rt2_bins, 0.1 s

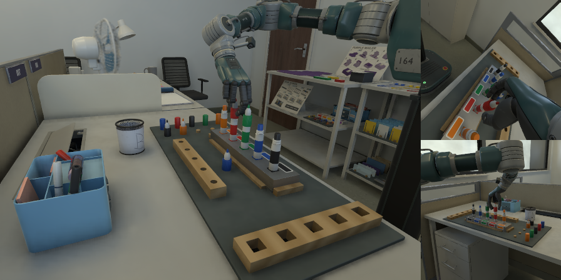R 500 -203 134, 0 -6 -100, -5 100 -6, 34, tips 15 22 124, 24 71 126, 6 72 125, -10 40 66, -21 39 59. Base. Camera 840 393 304, -38 -85 -36, -92 40 3

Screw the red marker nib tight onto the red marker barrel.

0 128 128 128 128 128 171 167 128 128 128 128 128 128 128 128 128 128 128 128 128 128 128 128 128 128
